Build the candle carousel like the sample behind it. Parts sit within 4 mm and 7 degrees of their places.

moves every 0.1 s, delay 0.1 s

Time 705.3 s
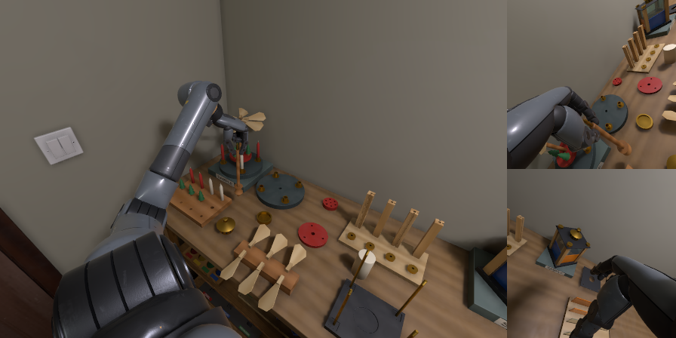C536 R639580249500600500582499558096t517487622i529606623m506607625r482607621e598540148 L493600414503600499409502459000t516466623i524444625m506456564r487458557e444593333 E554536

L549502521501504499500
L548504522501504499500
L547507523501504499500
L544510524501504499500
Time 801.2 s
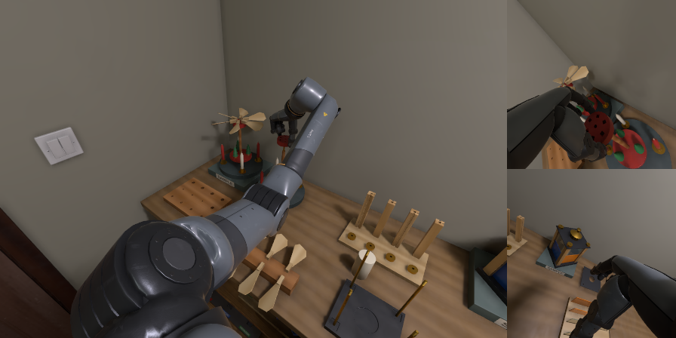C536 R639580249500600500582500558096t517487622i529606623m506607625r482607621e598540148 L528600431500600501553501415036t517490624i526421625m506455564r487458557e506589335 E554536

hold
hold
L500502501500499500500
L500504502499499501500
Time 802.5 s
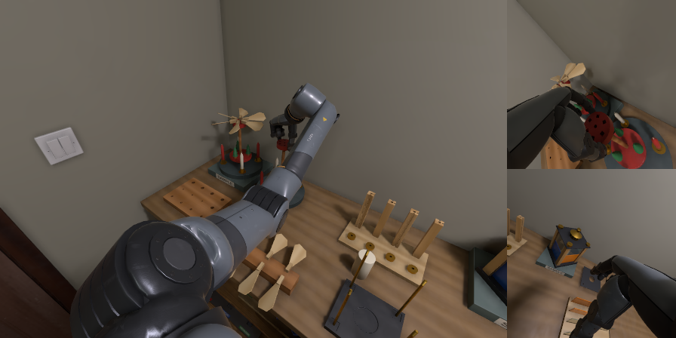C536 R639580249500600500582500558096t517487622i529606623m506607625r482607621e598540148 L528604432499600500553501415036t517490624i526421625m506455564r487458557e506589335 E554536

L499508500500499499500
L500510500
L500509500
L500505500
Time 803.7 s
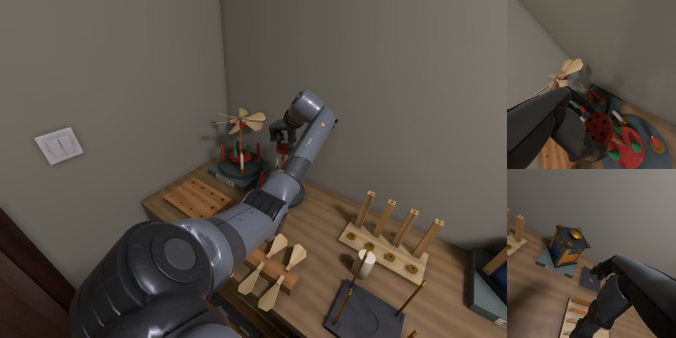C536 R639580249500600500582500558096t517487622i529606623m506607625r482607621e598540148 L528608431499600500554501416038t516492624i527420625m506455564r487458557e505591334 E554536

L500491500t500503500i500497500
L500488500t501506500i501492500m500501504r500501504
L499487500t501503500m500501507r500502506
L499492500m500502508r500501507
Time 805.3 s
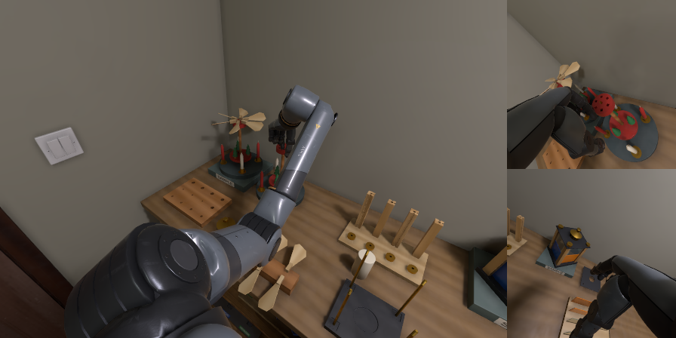C536 R639580249500600500582500558096t517487622i529606623m506607625r482607621e598540148 L526602413502600496527496404018t517480624i525435625m506456575r487460567e501606325 E554536

L498508479497518498500t500495500i500501500
L499508479497518499500t500497499i499507499m500500499r500500499e489514490
L499509479497518499500t500498500i500502500m500500501r500501500
L499510479497518498500t500499500m500500501r500500501
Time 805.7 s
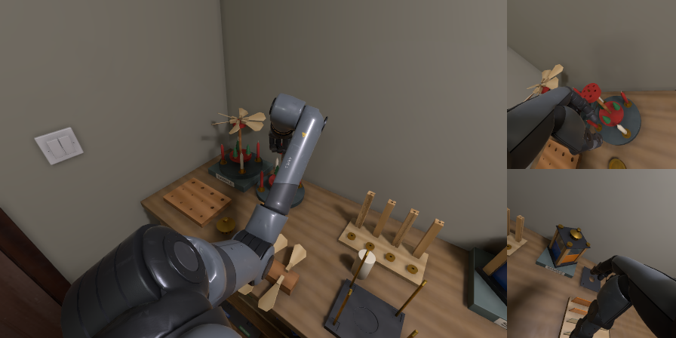C536 R639580249500600500582500558096t517487622i529606623m506607625r482607621e598540148 L525605404503600492500492400009t517473624i525439625m506456574r487460566e496612320 E554536

L499511480497518498500t500495499i500503499m500500499r500500499
L499511481497518498500t500498500i500499500m500500499r500499500
L500511481497518498500t500498500i500501500
L499512480497518498500t500495499i500503499m500500499r500500499
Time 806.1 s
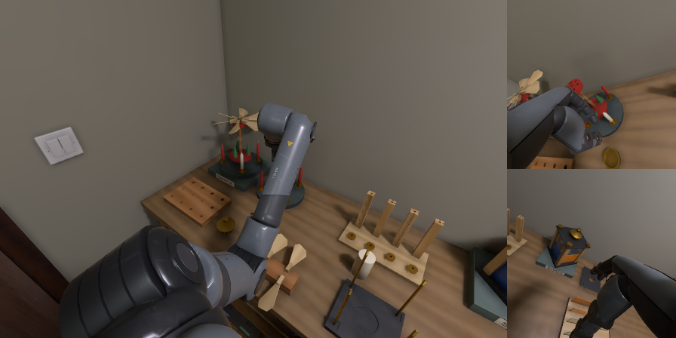C536 R639580249500600500582500558096t517487622i529606623m506607625r482607621e598540148 L525610395503599487472488405005t517470623i525441624m506456574r487460566e493617314 E554536

L499512481497518498500t499499500i500498500m500500501r500500501
L500512481497517498500
L500513481497517498500t500501501r500500501e487507492
L500513481497518498500e480507494
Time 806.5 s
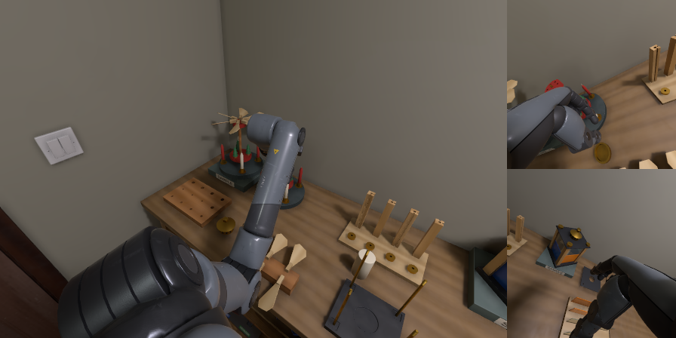C536 R639580249500600500582500558096t517487622i529606623m506607625r482607621e598540148 L525616386502598482447486416005t517469623i525439624m506456575r487460567e489620310 E554536

L499513482497518498500e482506494
L499513482497518498500e483506494
L500513481497518498500e479506496
L500513481497518498500e476505497
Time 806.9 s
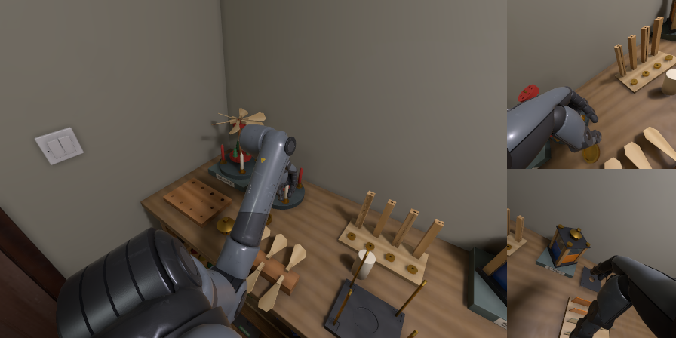C536 R639580249500600500582500558096t517487622i529606623m506607625r482607621e598540148 L524621379499598479428485432005t517469624i525438625m506456575r487460567e483623308 E554536

L500513481497518498500e476503497
L500513481497518498500e476501497
L500513481497518498500e476500498
L500513481497518498500e477500499
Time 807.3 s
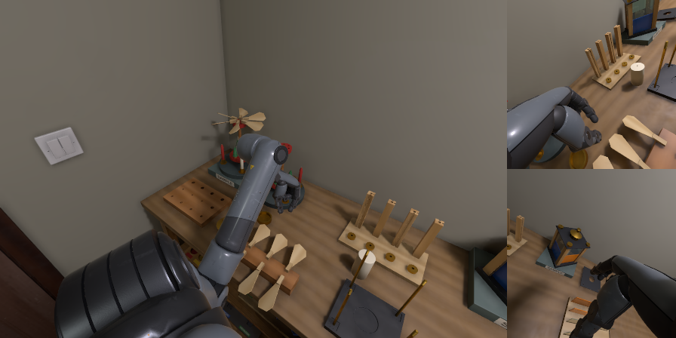C536 R639580249500600500582500558096t517487622i529606623m506607625r482607621e598540148 L524627369495597475411485458005t517469624i525438625m506456575r487460567e470624306 E554536

L500513481497518498500e478499500
L501513481497518498500e478497501
L501514482497518498500e478496502
L501514482497518497500e480495503
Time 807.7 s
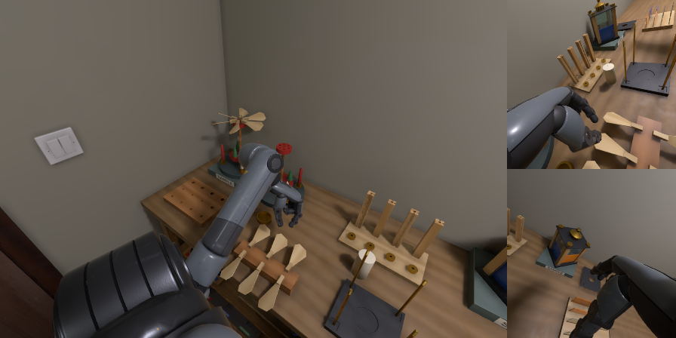C536 R639580249500600500582500558096t517487622i529606623m506607625r482607621e598540148 L524633361491596473402486485005t517469624i525438625m506456575r487460567e460623307 E554536

L502514482497517497500e481494503
L502515481498517498500e481493504
L503519478498517498500e480492505
L505522475497516498500e480491505
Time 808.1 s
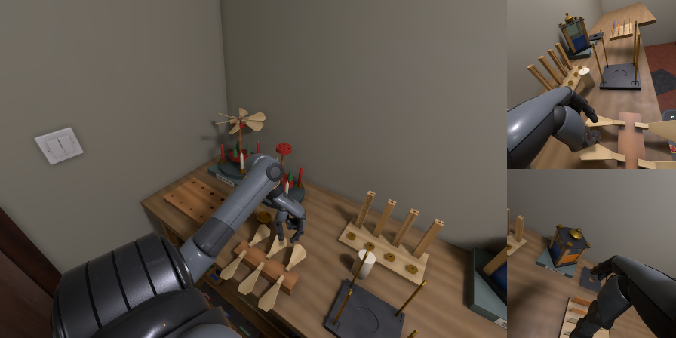C536 R639580249500600500582500558096t517487622i529606623m506607625r482607621e598540148 L525639353486595473401489512005t517469624i525438625m506456575r487460567e452619309 E554536

L506521479498510499500e488495500
L505517485499505500500
L504510491
hold
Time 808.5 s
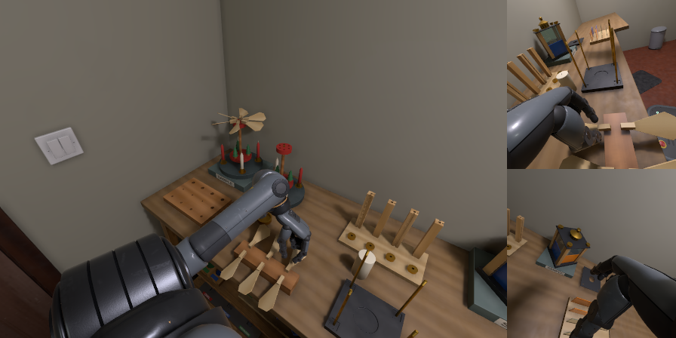C536 R639580249500600500582500558096t517487622i529606623m506607625r482607621e598540148 L527648344484595472404491526005t517469624i525438625m506456575r487460567e449619308 E554536

hold
hold
Le493495505
Le483486513
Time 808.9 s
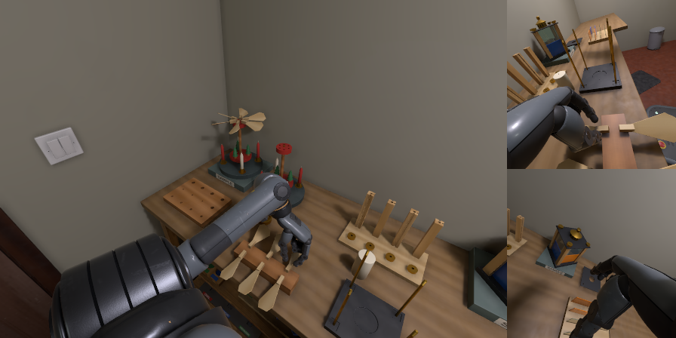C536 R639580249500600500582500558096t517487622i529606623m506607625r482607621e598540148 L527648344484595472404491525005t517469624i525438625m506456575r487460567e449619308 E554536

Le478478519
Le477474521
Le479472521
L500500499e482470520
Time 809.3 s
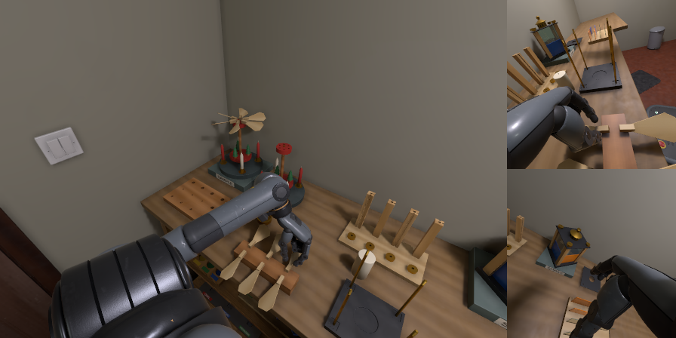C536 R639580249500600500582500558096t517487622i529606623m506607625r482607621e598540148 L527648344483595473404491525005t517469624i525438625m506456575r487460567e439607318 E554536

Le485468520
Le487467519
Le490467518
L499500500e494474514
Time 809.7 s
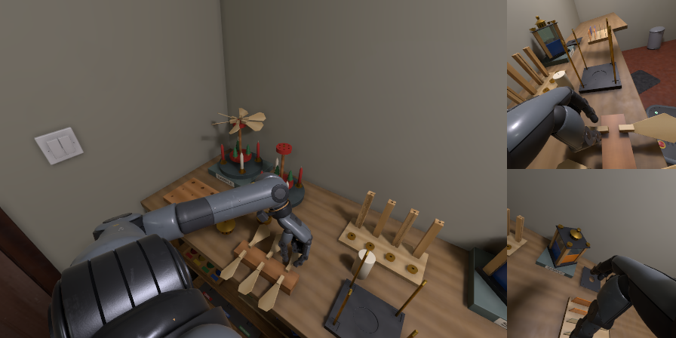C536 R639580249500600500582500558096t517487622i529606623m506607625r482607621e598540148 L527648344484595473404491525005t517469624i525438625m506456575r487460567e433593327 E554536

Le497488506
hold
hold
L500501499t500501500
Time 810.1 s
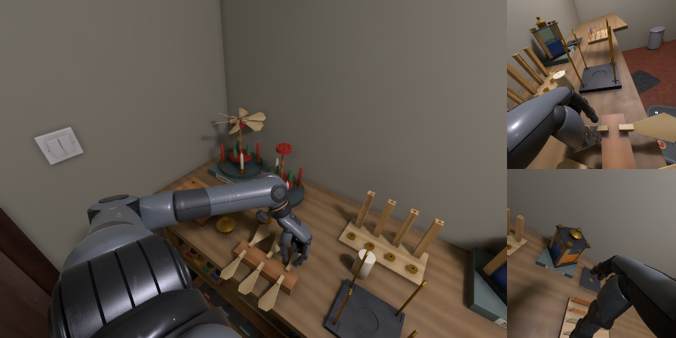C536 R639580249500600500582500558096t517487622i529606623m506607625r482607621e598540148 L527648344484595473404491525005t517469624i525438625m506456575r487460567e432589329 E554536

L499507498t500503500i500497501
L498512497
L499509498i500498500
hold
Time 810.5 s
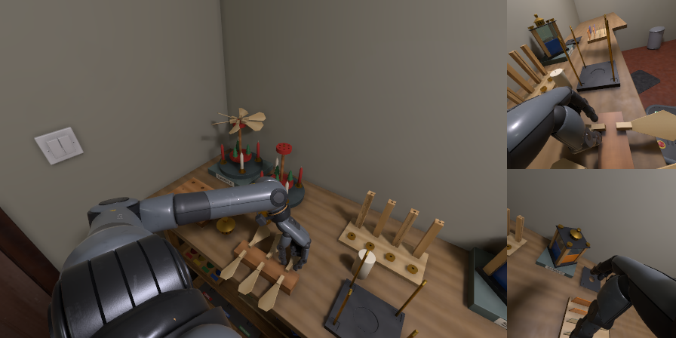C536 R639580249500600500582500558096t517487622i529606623m506607625r482607621e598540148 L527651343484595473404491525009t517471624i525436625m506456575r487460567e432591328 E554536

L500500500
hold
Lt500496500i500502500
Lt500494500i500504500
Lt500494500i500505500
Lt500494500i500505500
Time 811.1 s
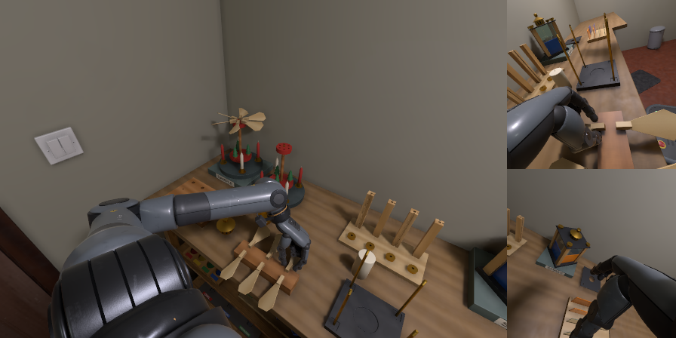C536 R639580249500600500582500558096t517487622i529606623m506607625r482607621e598540148 L527651343484595473404491525004t517468624i525438625m506456575r487460567e432591328 E554536

Lt500495500i500505500
Lt500495500i500505500
Lt500497499i500502499
Lt501494497i500506497m500500498r500500498
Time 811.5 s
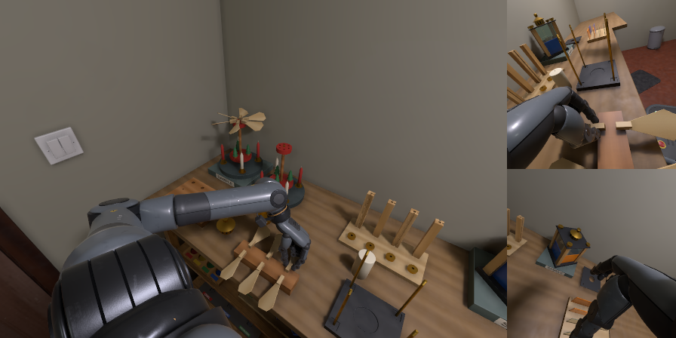C536 R639580249500600500582500558096t517487622i529606623m506607625r482607621e598540148 L527651343484595473404491525000t517464624i524442626m506456575r487460567e432591328 E554536

L500499500t501490496i499509496m500500497r500500497
L500492500t501491497
L500484502m500500497r500500497
L501479508500498500500m500500497r500500497
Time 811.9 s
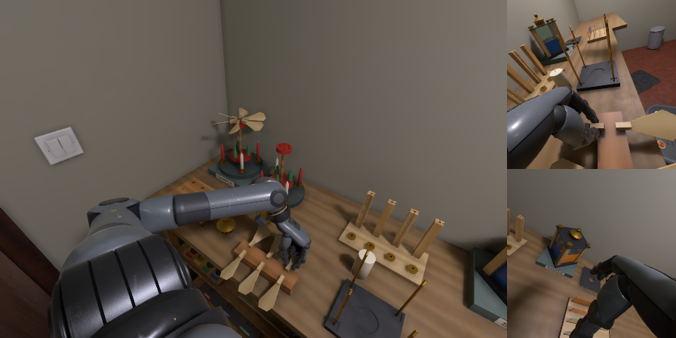C536 R639580249500600500582500558096t517487622i529606623m506607625r482607621e598540148 L527649343484595473404491525000t516463623i524443624m506456572r487460564e432589328 E554536

L501477515500495500500m500500497r500500497
L501477521500489501500t503492497m500500497r500500497
L499480524500484501500
L498484522500482500500m500500497r500500497
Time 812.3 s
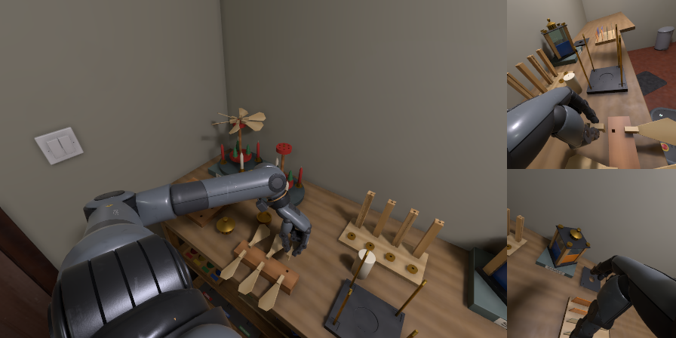C536 R639580249500600500582500558096t517487622i529606623m506607625r482607621e598540148 L527639351487595471401490513000t516463623i524443624m506456569r487460561e431586329 E554536

L497487519500481500500
L498488518501481500500m500500497r500499498
L498489517501481501500
L497489517500481501500
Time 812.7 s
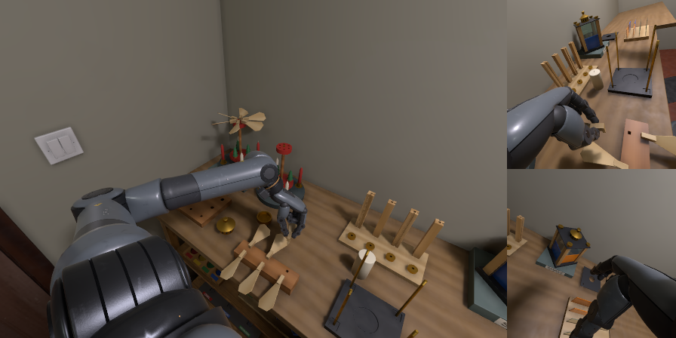C536 R639580249500600500582500558096t517487622i529606623m506607625r482607621e598540148 L527634358494595469401490488000t516463623i524443624m506456566r487459558e428584328 E554536

L497489518500481500500m500499498r500499499
L497490518501481500500
L498490517501482501500
L498490517501482501500
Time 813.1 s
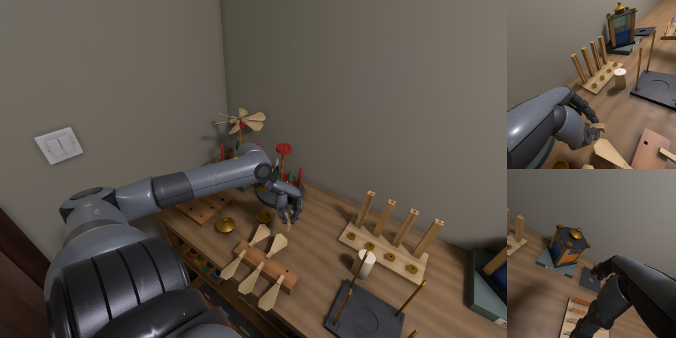C536 R639580249500600500582500558096t517487622i529606623m506607625r482607621e598540148 L525629367503595470410489457000t516463623i524443624m506455563r487458557e425582326 E554536

L497489518501481500500
L497489517500481500500
L497490517500481500500
L498490517501481501500
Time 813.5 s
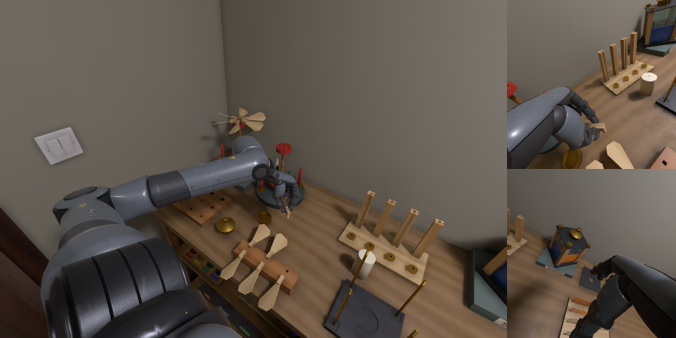C536 R639580249500600500582500558096t517487622i529606623m506607625r482607621e598540148 L525624375511595472426489433000t516463623i524443624m506455563r487458557e424581325 E554536

L498490517501481501500
L498489517501481500500
L497489517501481500500e502495504
L497489517501481501500e504495506
